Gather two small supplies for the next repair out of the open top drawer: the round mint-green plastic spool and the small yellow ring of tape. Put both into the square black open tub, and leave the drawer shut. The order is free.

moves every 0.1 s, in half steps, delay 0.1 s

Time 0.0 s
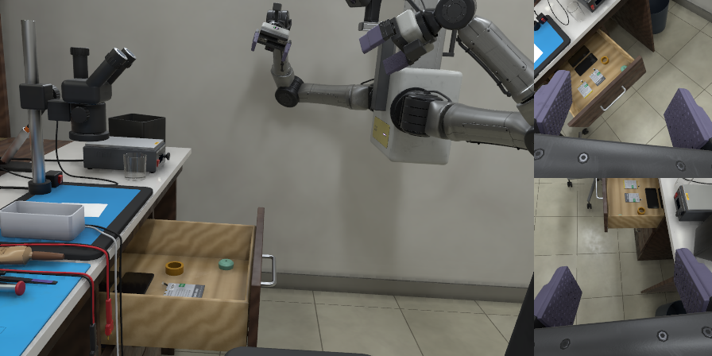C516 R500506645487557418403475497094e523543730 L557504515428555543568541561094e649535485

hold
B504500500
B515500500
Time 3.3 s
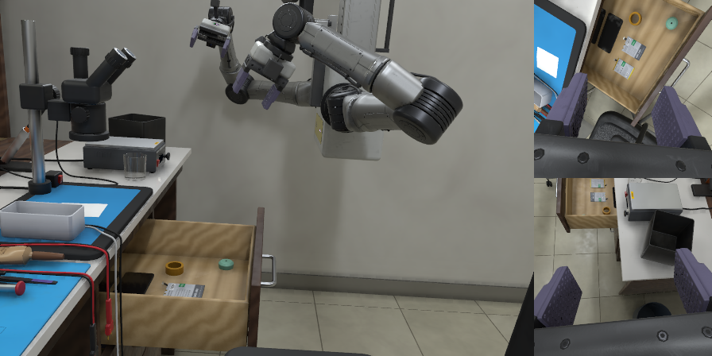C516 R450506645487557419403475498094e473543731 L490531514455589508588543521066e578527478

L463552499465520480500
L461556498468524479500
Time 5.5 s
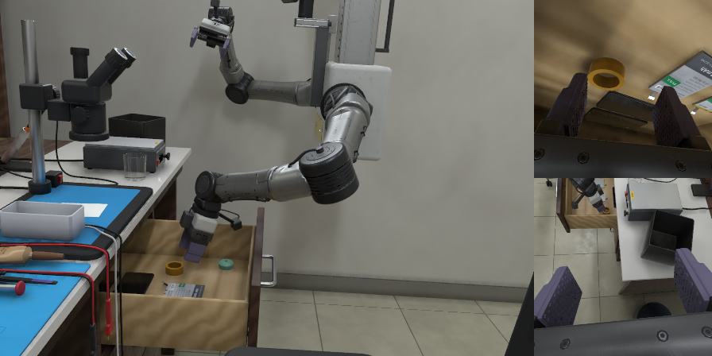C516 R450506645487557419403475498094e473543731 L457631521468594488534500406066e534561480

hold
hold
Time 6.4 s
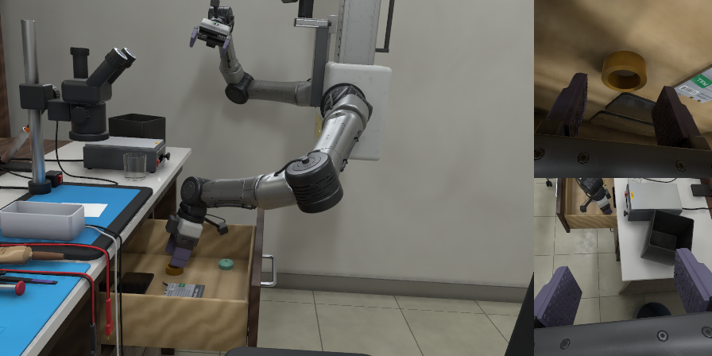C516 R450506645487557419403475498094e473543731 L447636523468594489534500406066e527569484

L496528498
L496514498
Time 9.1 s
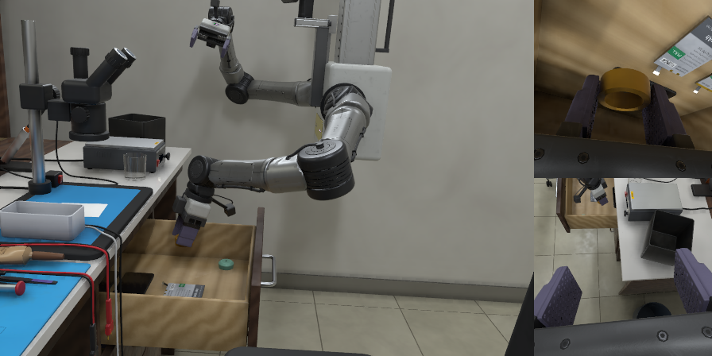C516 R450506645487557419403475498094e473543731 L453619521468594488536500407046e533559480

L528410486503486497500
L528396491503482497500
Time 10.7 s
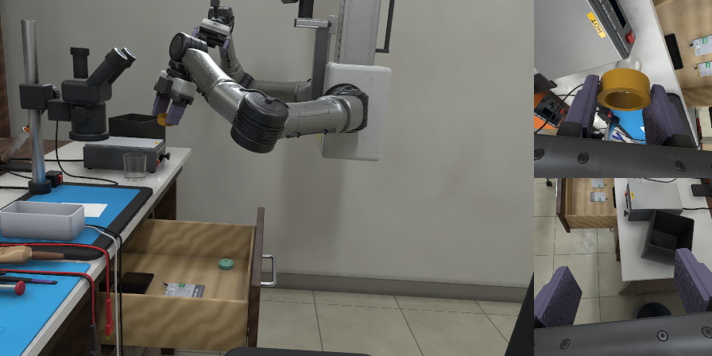C516 R450506645487556419403475498094e473543731 L434549553468595496576523440046e496539497

L435474591515482500500
L437484595515482496500
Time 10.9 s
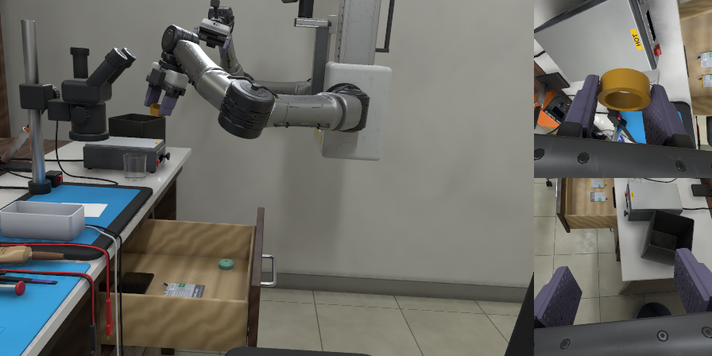C516 R450506645487557419403475498094e473544730 L425545565468595499581527448046e484533508

L440496598515482491500
L444512600514484489500
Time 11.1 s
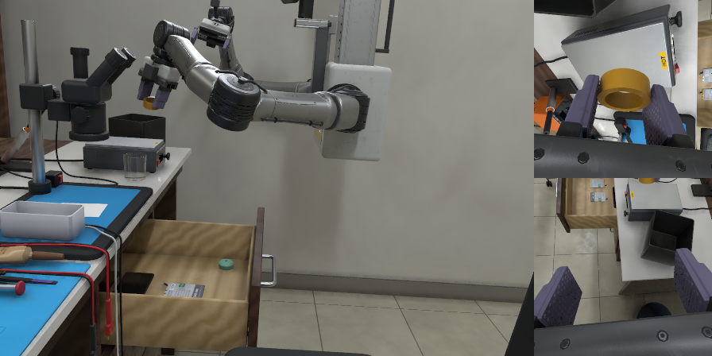C516 R450506645487557419403475498094e473544730 L420543573469595501584528453046e481532513

L446522599512486488500
L449528593509488491500
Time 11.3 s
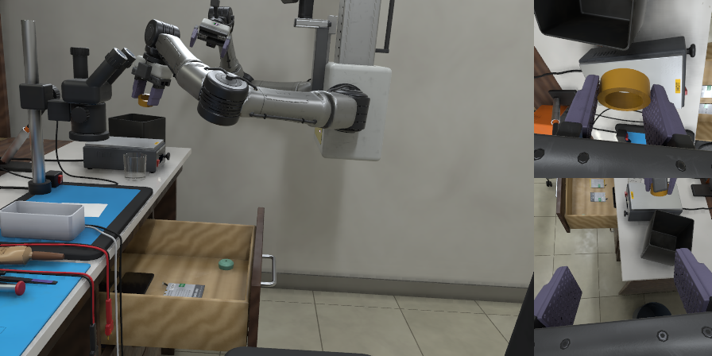C516 R450506645487557419403475498094e473544730 L413544586475597505589525462046e471531528

L454528587506492492500
L464524569504496495500
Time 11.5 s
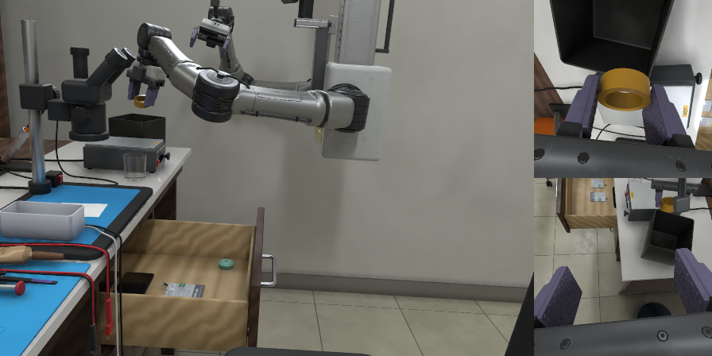C516 R450506645487557419403475498094e473544730 L407547596478597506591523466046e467532538

L474518548
L487512523
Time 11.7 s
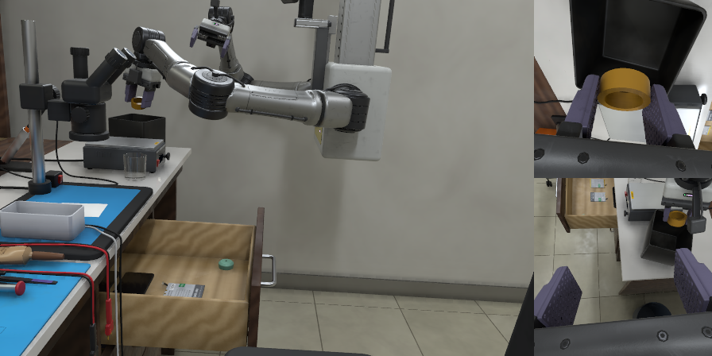C516 R450506645487557419403475498094e473544730 L405548601479598507592522467046e466532541

L495506506500500500500
hold
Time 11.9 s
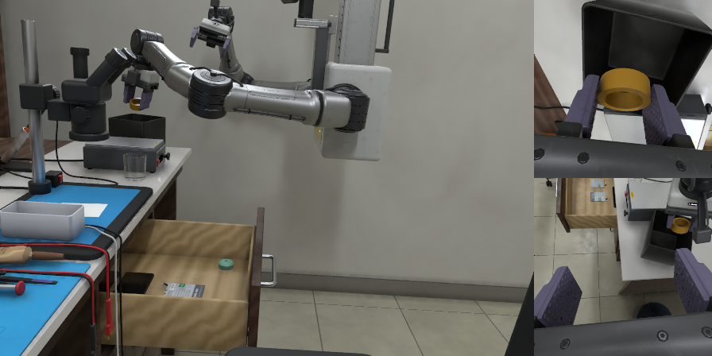C516 R450506645487557419403475498094e473544730 L403550604479598507592522468046e465532544

hold
L500518496497500497500
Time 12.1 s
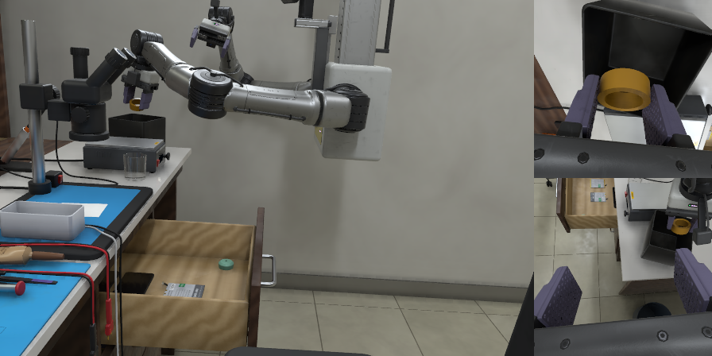C516 R450506645487556418403475498094e473544730 L403550604479598507592522468046e465532545

L499538488495498491500
L499558487490496482500
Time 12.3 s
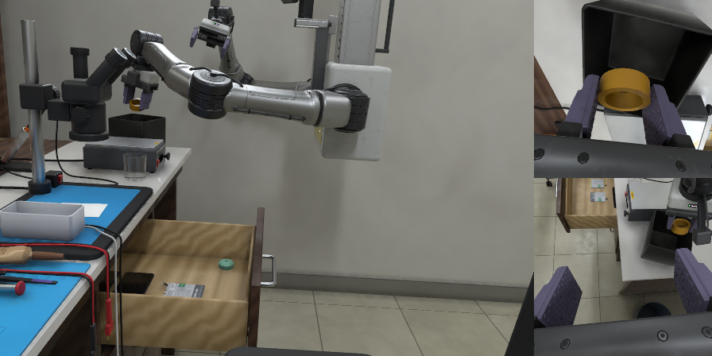C516 R450506645487556419403475498094e473544730 L403551604480598507592521467046e465532545

L501570487488496479500
L500578491488498479500
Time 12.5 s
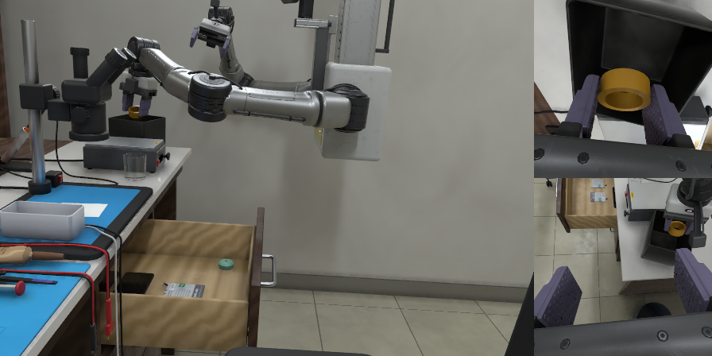C516 R450506645487556418403475498094e473544730 L403559602488599502594512468046e464536547

L501578494489498482500
L502574496
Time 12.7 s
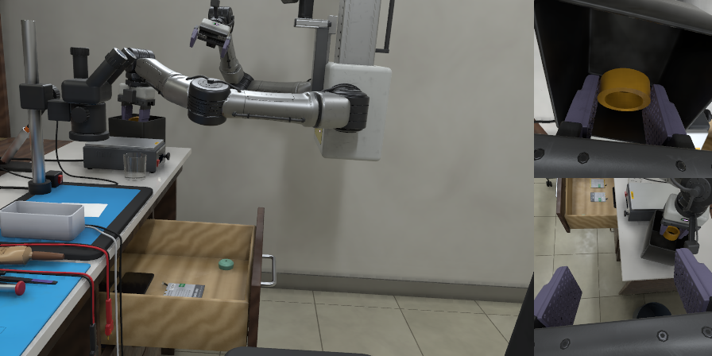C516 R450506645487557419403475498094e473544730 L403565601494600498595505469046e464538548

L502564496
L499550497
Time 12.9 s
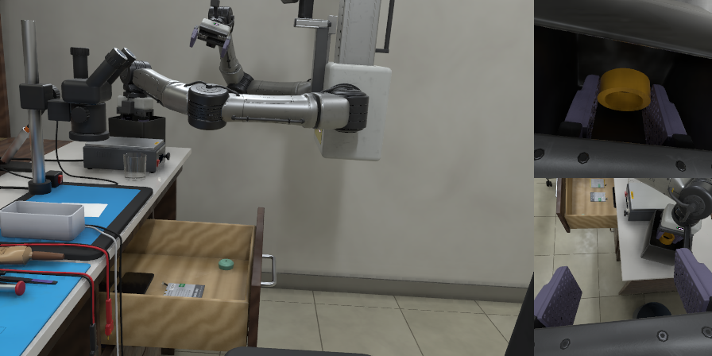C516 R450506645487557419403475498094e473544730 L403573601498600495595500469046e464541549

L498536499
L499518502
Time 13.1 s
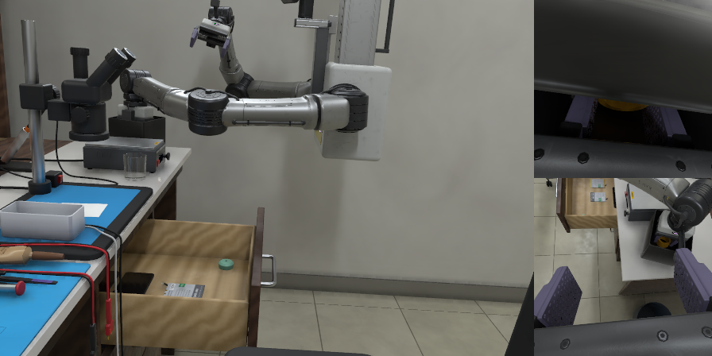C516 R450506645487556418403475498094e473544730 L403579601498600495595500469046e464544549

hold
L501500498
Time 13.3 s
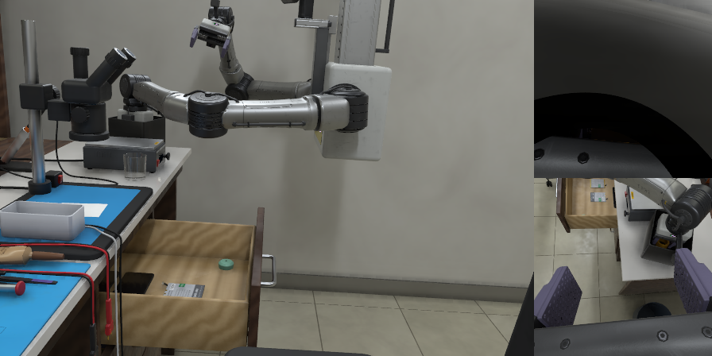C516 R450506645487557419403475498094e473544730 L403582601498600496595501469046e464546549

L501500498
hold
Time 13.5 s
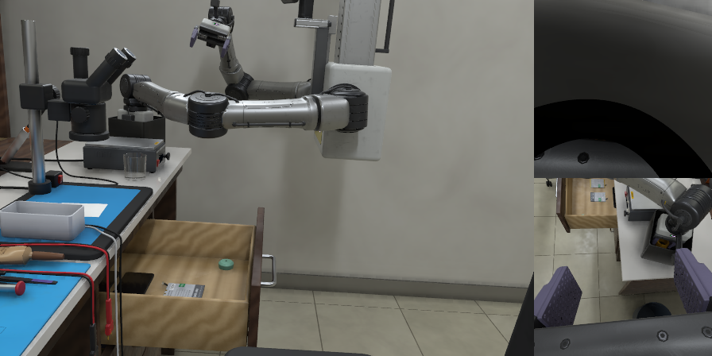C516 R450506645487556419403475498094e473544730 L403582601498600496595501469046e464546548

hold
L500500500500500500520
hold
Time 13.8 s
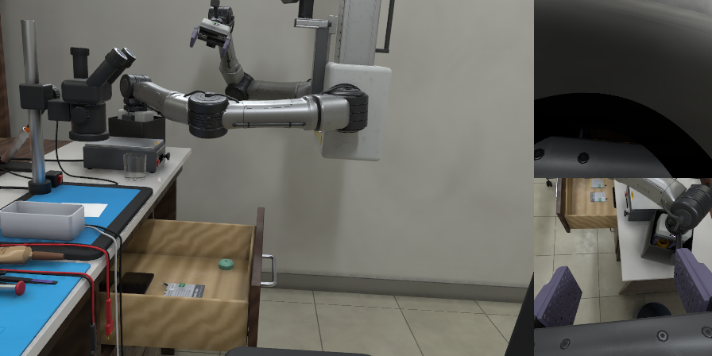C516 R450506645487556419403475498094e473544730 L403582601498600496595501469046e464546548

hold
L500500500
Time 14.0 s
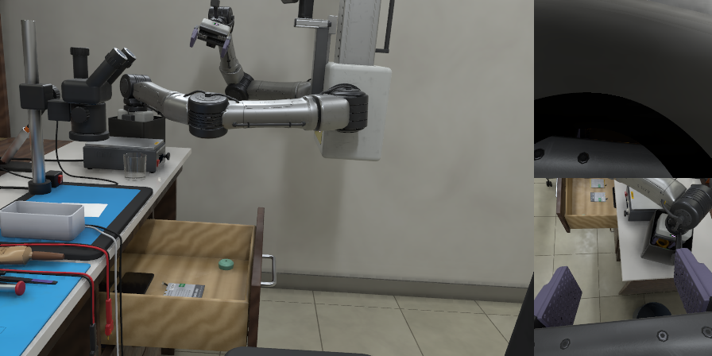C516 R450506645487556418403475498094e473544730 L403582601498600496595501469057e464546548

hold
hold
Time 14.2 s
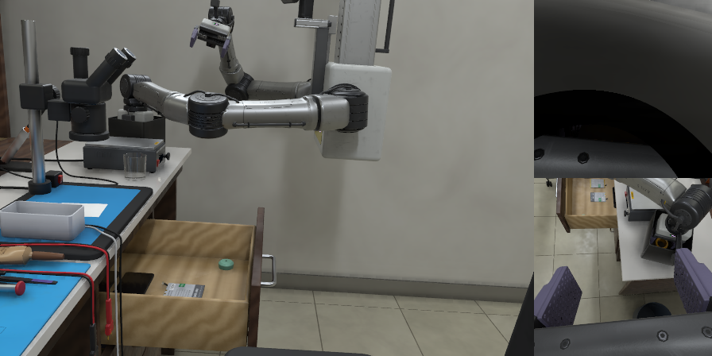C516 R450506645487556418403475498094e473544730 L403582601498600496595501469066e464546548

L500488500
L500468500
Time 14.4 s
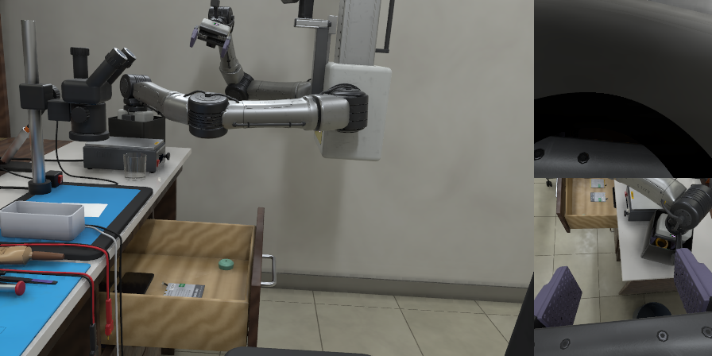C516 R450506645487556419403475498094e473544730 L403581601498600496595501469066e464545548

L498442499
L497416501
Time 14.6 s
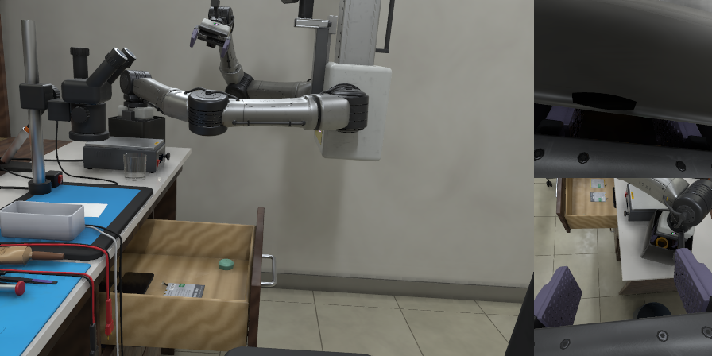C516 R450506645487556418403475498094e473544730 L403575601498600496595501469066e464542549

L500398500501498503500e501430503
L503390499506498507500
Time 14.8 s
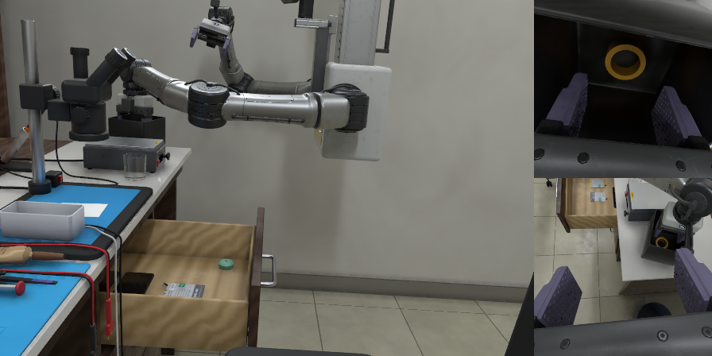C516 R450506645487556419403475498094e473544730 L403564601497600496595502470066e464535549

L522404486509496513500
L554432468511494518500
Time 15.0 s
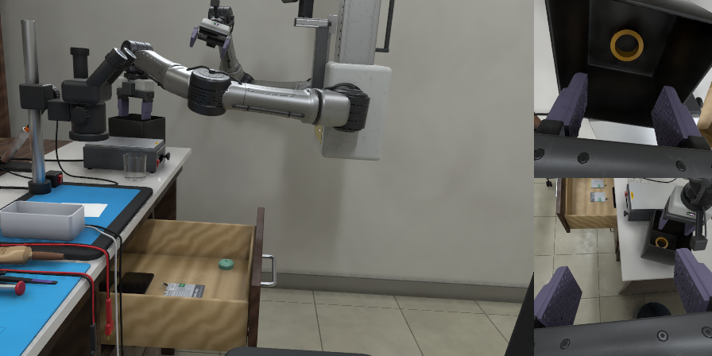C516 R450506645487557419403475498094e473544731 L404553600493600499595507471066e465529546

L580458450512492523500
L589478444509490524500
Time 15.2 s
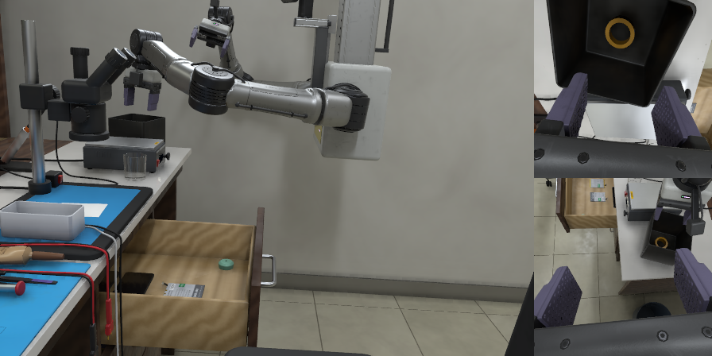C516 R450506645487556418403475498094e473544731 L412548595484599503595517474066e469529533

L592494443506490520500
L592504443503490517500
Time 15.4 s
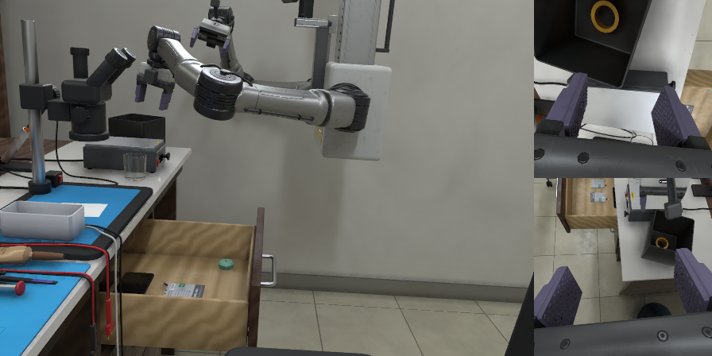C516 R450506645487556418403475498094e473544731 L420547590477597504595523477066e472530527

L589514439501490512500
L587528434499490502500
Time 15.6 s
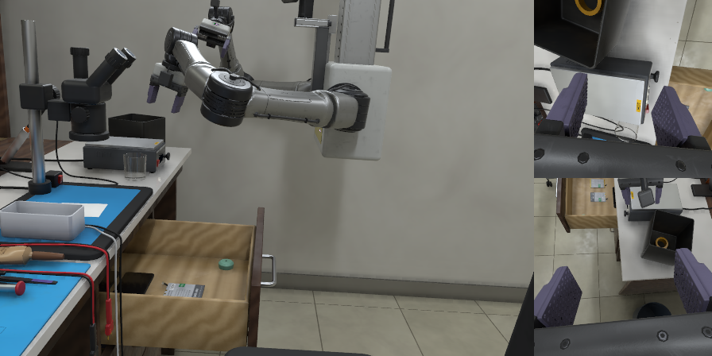C516 R450506645487556418403475498094e473544731 L432548582470595504594530482066e481532512

L582540432499492497500
L577550432500492496500
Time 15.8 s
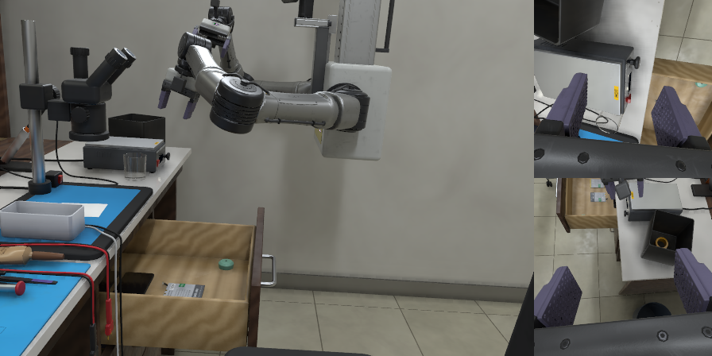C516 R450506645487556418403475498094e473544731 L439551577470595503594530484066e484533508

L571560431501490494500
L566568431503490488500
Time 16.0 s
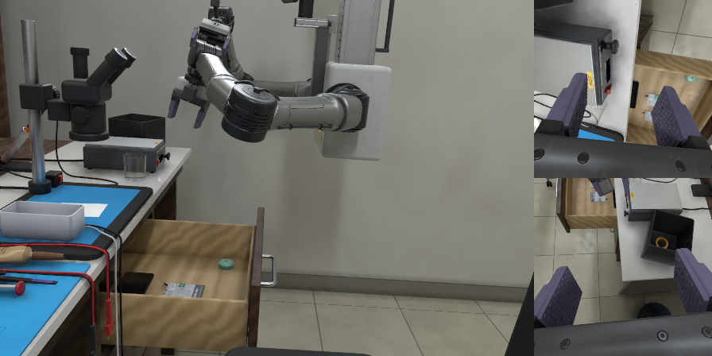C516 R450506645487556418403475498094e473544731 L448558568471596502595529488066e496538496

L561572433510492483500
L558576436517494477500
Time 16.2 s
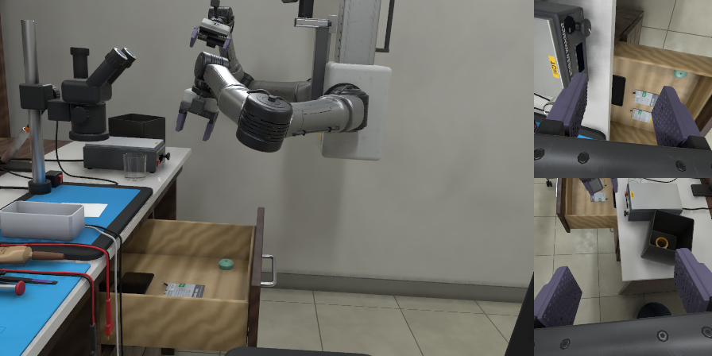C516 R450506645487556418403475498094e473544731 L453564563475597503596525491066e500539493

L553576441524494476500
L547576445529494476500
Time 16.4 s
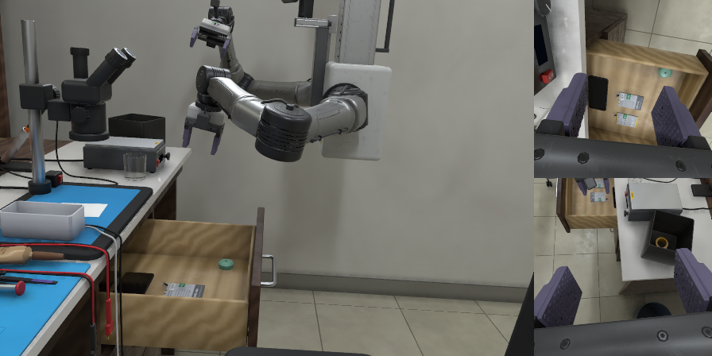C516 R450506645487556418403475498094e473544731 L461574554486598513599515496066e515544484

L544576447530496478500
L542576447529496480500
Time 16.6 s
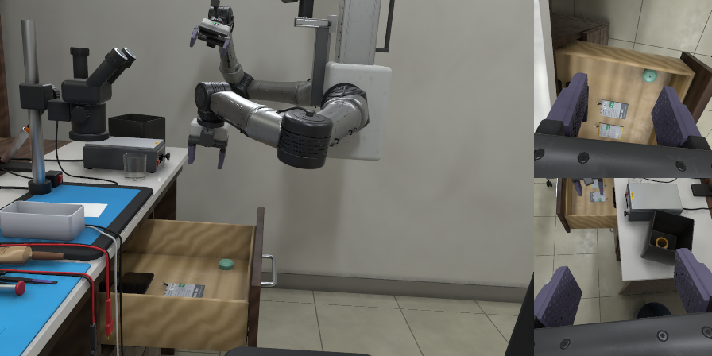C516 R450506645487556418403475498094e473544731 L464580550492597521600509498066e521545482

L541580444522498486500
L539584443512498492500
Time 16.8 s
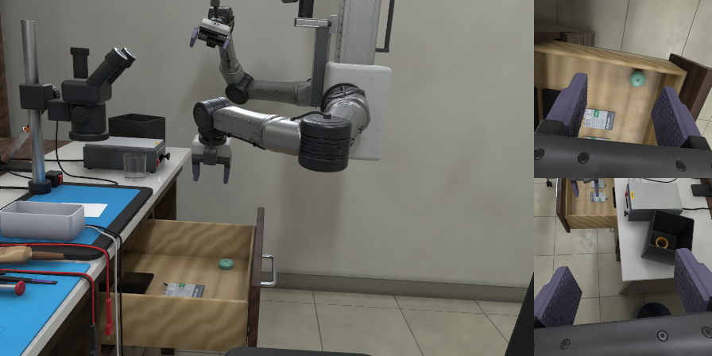C516 R450506645487556418403475498094e473544731 L470591543499595532600501500066e535545477

L538588445
L537590448501500498500
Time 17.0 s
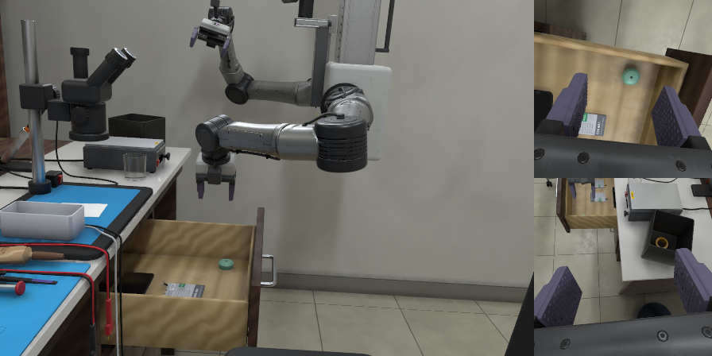C516 R450506645487556418403475498094e473544731 L474600537500594534600500500066e541544476

L531592461
L519596482
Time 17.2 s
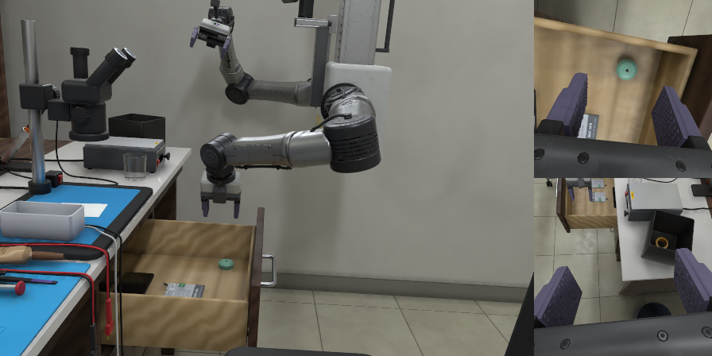C516 R450506645487556418403475498094e473544731 L477611532501594534600499500066e545544476

L510586498
L503564508
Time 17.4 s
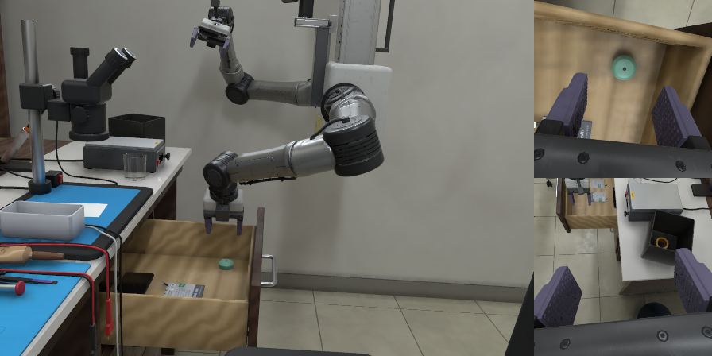C516 R450506645487556418403475498094e473544731 L479620532501594534600499500066e543547476

L501536507
L499514502
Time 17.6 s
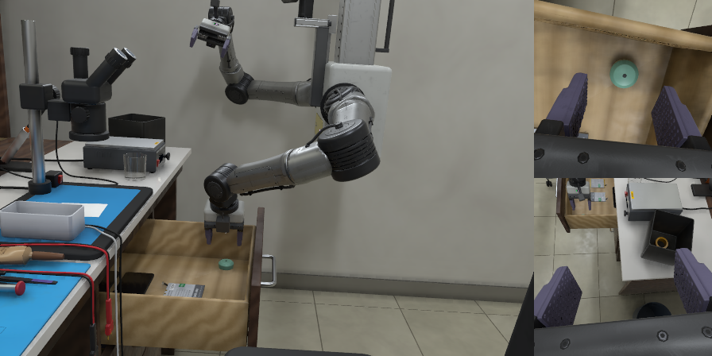C516 R450506645487557419403475498094e473544731 L479624533501594534600499500066e542548476

L500502500
hold
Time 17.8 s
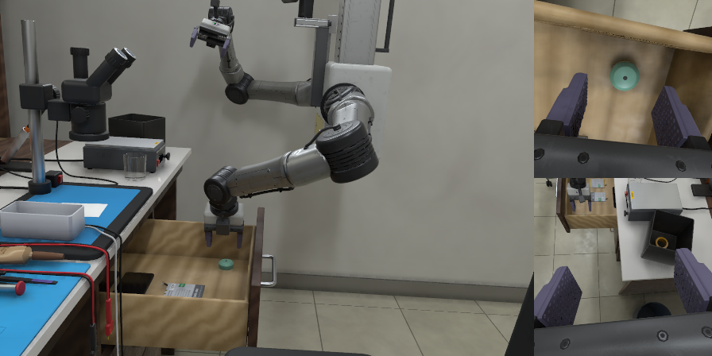C516 R450506645487557419403475498094e473544731 L479625533500594534600499500066e542549476

hold
hold
L503520503
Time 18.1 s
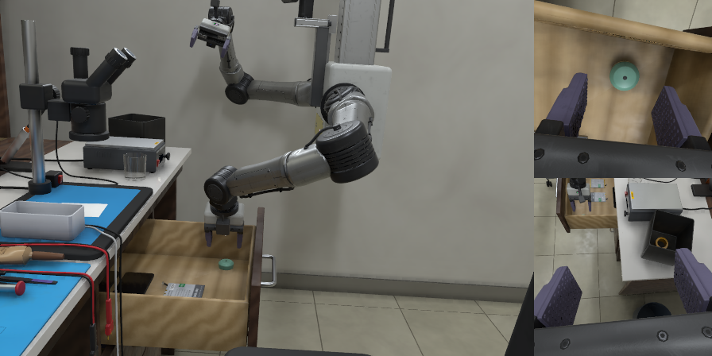C516 R450506645487557419403475498094e473544731 L479625533500594534600499500066e542549476

L506542505
L507556510
